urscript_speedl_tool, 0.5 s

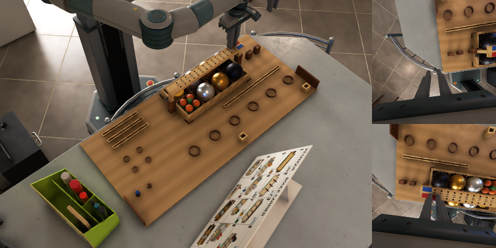R 181 1121 1068, 0 100 -1, -76 0 -65, 12. L 359 1093 1253, 0 100 0, -76 0 -65, 21. Base. Camera 2181, 0 85 53, 100 0 0

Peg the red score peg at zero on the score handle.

speedl(in_tool([0.001, 0.000, 0.000, 0.00, 0.00, 0.00]), a=5) # right
rq_move(206) # right
speedl(in_tool([0.000, 0.000, 0.000, 0.00, 0.00, 0.00]), a=5) # left
rq_move(213) # left
set_base([0.000, 0.000, 0.000])
